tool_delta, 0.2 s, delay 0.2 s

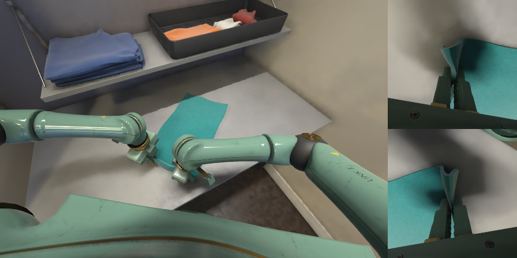R -37 537 163, -13 99 6, -42 0 -91, 6. L -169 537 218, 7 100 -3, 42 0 91, 7. Base. Head 9 56. Camera 564, 0 83 56, 100 0 0

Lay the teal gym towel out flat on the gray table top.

R500510500500500500499 L501491501500500500501 B500500500 E500500
